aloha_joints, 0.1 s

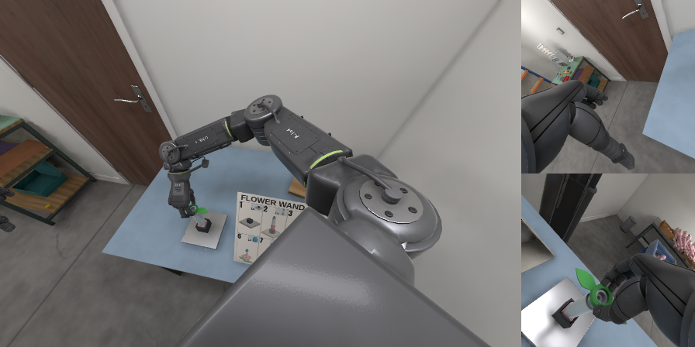R joints 82 26 -108 75 -52 70 80, 472 -79 197, -1 -2 -100, -72 70 0, 27, tips 12 18 104, 20 58 106, 5 58 105, -8 35 47, -18 35 43. L joints 114 49 -109 105 73 -65 61, 575 198 425, 0 0 -100, -100 0 0, 81, tips 13 10 103, 18 -89 104, 3 -90 105, -11 -90 102, -24 -88 86. Torso joints 837. Base. Head -44 51. Camera 109 -52 741, 44 -44 -78, -70 -72 0
[1.996, 0.858, -1.911, 1.837, 1.272, -1.131, 1.072, 1.00, 0.013, 0.010, 0.103, 0.018, -0.089, 0.104, 0.003, -0.090, 0.105, -0.011, -0.090, 0.102, -0.024, -0.088, 0.086, 1.431, 0.458, -1.887, 1.302, -0.909, 1.230, 1.389, 0.34, 0.012, 0.018, 0.104, 0.020, 0.058, 0.106, 0.005, 0.058, 0.105, -0.008, 0.035, 0.047, -0.018, 0.035, 0.043, 0.837, 0.000, 0.000, 0.000, -0.774, 0.897]

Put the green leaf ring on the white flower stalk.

[1.996, 0.858, -1.911, 1.837, 1.272, -1.131, 1.072, 1.00, 0.013, 0.010, 0.103, 0.018, -0.089, 0.104, 0.003, -0.090, 0.105, -0.011, -0.090, 0.102, -0.024, -0.088, 0.086, 1.424, 0.457, -1.889, 1.299, -0.912, 1.225, 1.384, 0.15, 0.013, 0.033, 0.101, 0.019, 0.049, 0.104, 0.005, 0.051, 0.103, -0.008, 0.036, 0.047, -0.018, 0.035, 0.043, 0.837, 0.000, 0.000, 0.000, -0.774, 0.897]
